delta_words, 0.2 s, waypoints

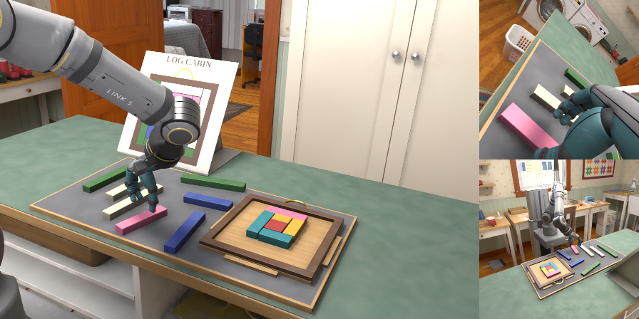R -172 405 720, 1 100 0, -72 0 70, 43, tips 13 11 105, 18 67 105, 3 68 105. Base. Camera 466, 1 39 92, 100 -4 0

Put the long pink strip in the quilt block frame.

R left 6 down 8 near 1 ccw 3 close 1t500500500i500500500m500500500 B500500500
